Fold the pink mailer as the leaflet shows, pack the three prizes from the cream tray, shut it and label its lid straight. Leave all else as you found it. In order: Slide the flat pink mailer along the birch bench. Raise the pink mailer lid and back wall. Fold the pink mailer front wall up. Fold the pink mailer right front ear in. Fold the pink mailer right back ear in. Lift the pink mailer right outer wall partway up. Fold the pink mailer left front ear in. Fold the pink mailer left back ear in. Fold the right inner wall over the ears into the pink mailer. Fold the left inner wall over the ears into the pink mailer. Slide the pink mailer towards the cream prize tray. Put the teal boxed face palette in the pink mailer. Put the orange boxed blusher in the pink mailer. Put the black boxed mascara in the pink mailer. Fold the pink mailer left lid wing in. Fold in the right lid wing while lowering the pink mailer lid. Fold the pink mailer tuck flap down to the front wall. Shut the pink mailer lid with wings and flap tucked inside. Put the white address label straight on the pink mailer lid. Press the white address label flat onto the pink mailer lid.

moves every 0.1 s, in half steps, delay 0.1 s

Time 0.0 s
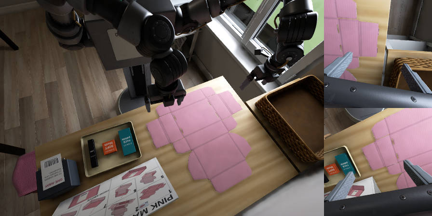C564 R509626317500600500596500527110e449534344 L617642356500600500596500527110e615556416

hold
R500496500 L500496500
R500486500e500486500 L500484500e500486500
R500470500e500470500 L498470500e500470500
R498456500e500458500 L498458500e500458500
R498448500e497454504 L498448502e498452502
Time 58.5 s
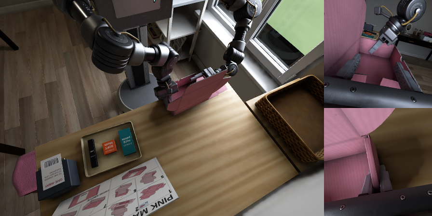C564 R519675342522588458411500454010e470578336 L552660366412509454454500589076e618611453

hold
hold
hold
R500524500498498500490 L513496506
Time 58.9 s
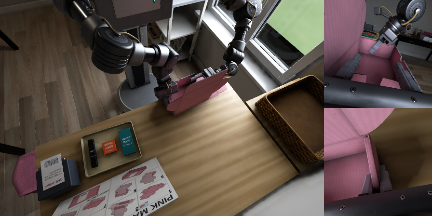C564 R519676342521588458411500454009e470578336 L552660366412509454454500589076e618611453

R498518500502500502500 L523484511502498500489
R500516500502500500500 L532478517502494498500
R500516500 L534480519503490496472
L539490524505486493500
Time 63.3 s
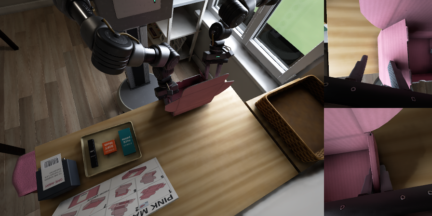C564 R519676342520590460411500455010e469578335 L572651372508589456402499482047e618573429

L476522484508464503517e440458411
L480534487506470503500e448478428
L484542488502478502496e456494443
L488546486502488500500
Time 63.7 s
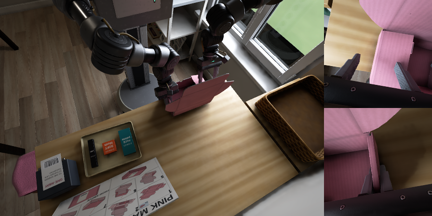C564 R519676342520590460411500455010e469578336 L567654370517591463409500459078e607564411

L492548487502494500486
L494550489
L495550491500498500487
L499548496
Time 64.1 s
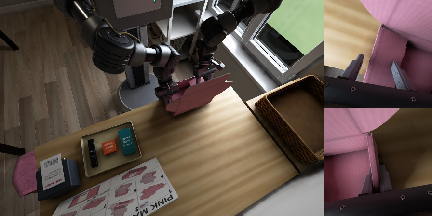C564 R519676342519590460410499456010e470578336 L565664367519592465412500453064e603569406

L504544499500500500485
L508542503
L506538501
L506528501
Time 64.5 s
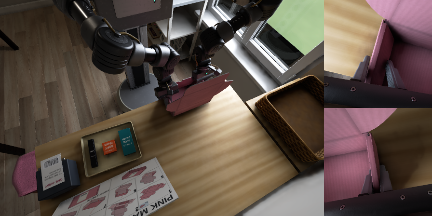C564 R519676342519589460411499455010e469578336 L566672367518592465412500453036e604577406

L504512501500500500485
L506500501
L508498503500500498490
L510498501503500496490
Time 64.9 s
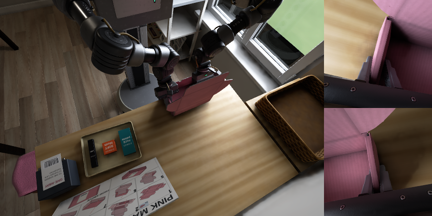C564 R519676342520589460411500455009e469578336 L567675368517592464412498453025e605580408

L512498502503500496490
L510500501502498498491
L506500499502498498493
hold
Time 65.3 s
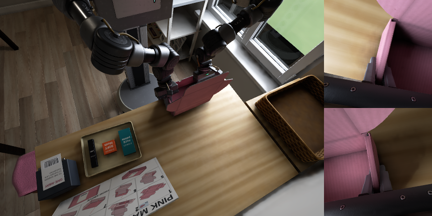C564 R519676342520589460411500455009e469578336 L568675369518592464411499454010e606579410

L503500496500498498495
L503500496500498500495
hold
hold
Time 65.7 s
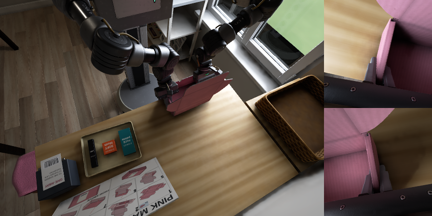C564 R519676342520589460411500455009e469578336 L568675369518592464411500454009e606579410

L502504498502498500500
L502504500502498500510
L502504500502498500506
hold
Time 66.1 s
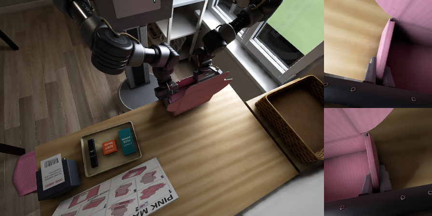C564 R519676342520589460411500455009e469578336 L568675369518592464411500455009e607579410

hold
hold
hold
L500500498
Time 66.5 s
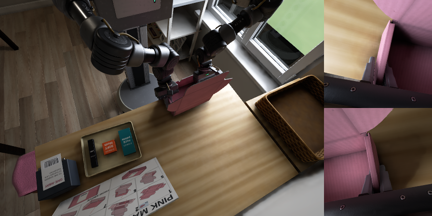C564 R519676342520590460411500454009e469578335 L569675369518592465411500454015e607579410

L504498488500502500500e500494500
L507496481498502500485e502494502
L506498485e504494501
hold
